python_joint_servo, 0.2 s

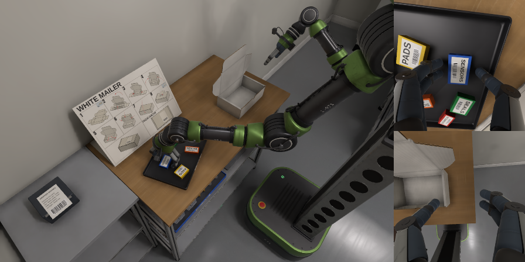R joints 5 -3 124 44 -100 92, 492 -173 198, 37 2 -93, 3 -100 -1, 75, tips 0 -47 146, 12 46 147, -12 46 147. L joints 33 17 71 5 -48 165, 547 532 22, -4 7 -100, 93 38 -1, 61, tips 0 39 146, 12 -38 146, -12 -39 147. Torso joints 751. Base. Camera 93 851 929, 40 -46 -79, -75 -66 1
right.servo_j([0.085, -0.060, 2.158, 0.760, -1.747, 1.599])
right.gripper.move(0.075)
right.move_thumb(0.000, -0.047, 0.146)
right.move_index(0.012, 0.046, 0.147)
right.move_middle(-0.012, 0.046, 0.147)
left.servo_j([0.583, 0.300, 1.237, 0.090, -0.846, 2.880])
left.gripper.move(0.061)
left.move_thumb(0.000, 0.039, 0.146)
left.move_index(0.012, -0.038, 0.146)
left.move_middle(-0.012, -0.039, 0.147)
torso.move(0.751)
base.move(0.000, 0.000, 0.000)

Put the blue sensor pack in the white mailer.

right.gripper.move(0.076)
right.move_index(0.012, 0.046, 0.146)
left.servo_j([0.583, 0.301, 1.227, 0.092, -0.835, 2.879])
left.gripper.move(0.059)
left.move_thumb(0.000, 0.037, 0.146)
left.move_index(0.012, -0.036, 0.146)
left.move_middle(-0.012, -0.037, 0.146)
